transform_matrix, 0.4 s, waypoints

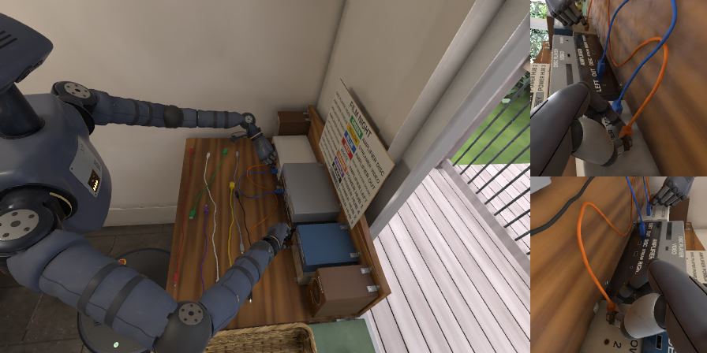R 648 -178 42, 66 -10 -75, 15 99 1, 0, tips 15 36 124, 16 57 126, 7 45 63, -10 43 56, -22 42 51. L 720 213 43, 63 -12 -77, 18 98 0, 2, tips 17 -33 124, 17 -54 125, 7 -45 63, -10 -43 56, -22 -42 51. Base. Camera 375 -559 870, 26 63 -74, 95 -29 9
right matrix: -0.737 0.154 0.658 0.648 0.119 0.988 -0.099 -0.178 -0.665 0.005 -0.747 0.042; gripper: 0.000; thumb: 0.015 0.036 0.124; index: 0.016 0.057 0.126; middle: 0.007 0.045 0.063; ring: -0.010 0.043 0.056; little: -0.022 0.042 0.051
left matrix: -0.755 0.179 0.631 0.720 0.137 0.984 -0.116 0.213 -0.641 -0.001 -0.767 0.043; gripper: 0.002; thumb: 0.017 -0.033 0.124; index: 0.017 -0.054 0.125; middle: 0.007 -0.045 0.063; ring: -0.010 -0.043 0.056; little: -0.022 -0.042 0.051
base: 0.000 0.000 0.000

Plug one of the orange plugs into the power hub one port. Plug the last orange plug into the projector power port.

right matrix: -0.734 0.160 0.660 0.660 0.120 0.987 -0.105 -0.183 -0.668 0.002 -0.744 0.039; gripper: 0.001; thumb: 0.020 0.072 0.105; index: 0.024 0.019 0.104; middle: 0.007 0.044 0.063; ring: -0.010 0.044 0.055; little: -0.021 0.041 0.051
left matrix: -0.753 0.175 0.634 0.729 0.134 0.985 -0.112 0.213 -0.644 0.001 -0.765 0.041; gripper: 0.000; thumb: 0.020 -0.066 0.108; index: 0.024 -0.022 0.106; middle: 0.007 -0.045 0.064; little: -0.021 -0.041 0.052
